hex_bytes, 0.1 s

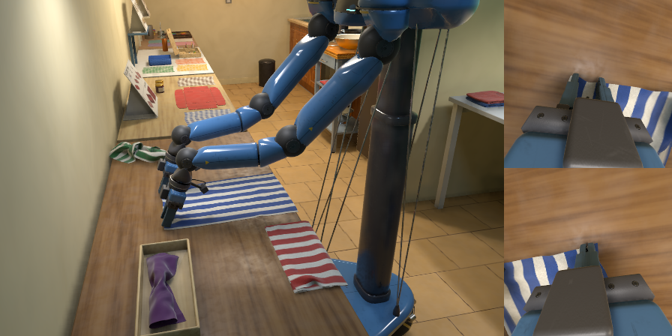R -343 722 1371, -39 92 -9, -23 0 97, 3. L -292 721 1166, -39 92 -6, -24 -4 97, 35. Base. Camera 1540, -1 42 91, 100 2 0

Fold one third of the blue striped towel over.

800800800800800800F538007EC7FA8008008007C1800800800
